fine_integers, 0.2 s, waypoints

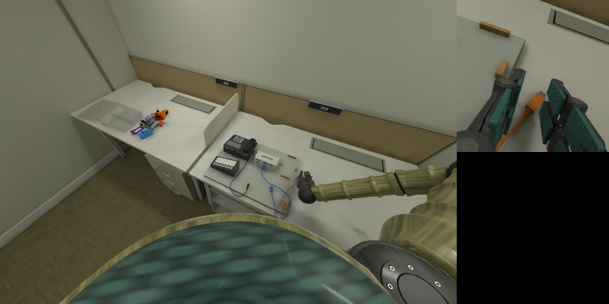R 560 -554 52, 72 -47 -51, -54 -84 1, 30. Camera 128 -12 898, 63 -8 -77, -13 -99 0
56013,-55440,5230,24069,-7015,13568,3006

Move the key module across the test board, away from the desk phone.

56572,-51436,7230,24929,-5957,13604,6997
